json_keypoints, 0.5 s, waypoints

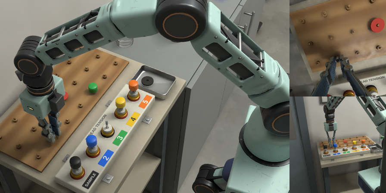R 573 147 40, 1 0 -100, -13 -99 0, 15. Camera 115 690 961, 22 -62 -76, -94 -35 1
{"arm": {"points": [572.0, 146.5, 160.2, 575.0, 163.9, 40.3, 570.5, 129.4, 40.2]}}

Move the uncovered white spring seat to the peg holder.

{"arm": {"points": [572.2, 147.5, 174.2, 575.7, 169.2, 54.1, 569.8, 124.1, 54.4]}}
